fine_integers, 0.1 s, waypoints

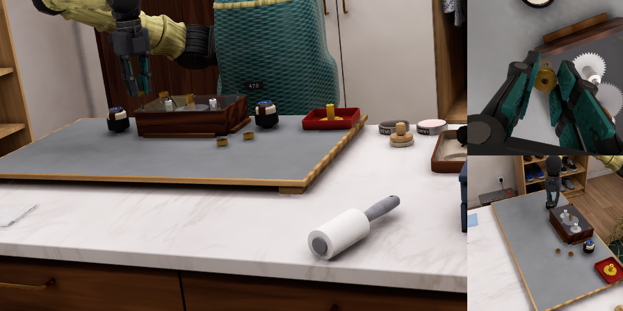R 732 -160 156, 0 -1 -100, -70 72 -1, 22. Camera 2530 615 540, -91 -28 -29, -25 96 -13
73155,-16011,15575,-11782,29115,-103,2235

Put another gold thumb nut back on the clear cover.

73150,-16020,12975,-11670,29110,-51,1218
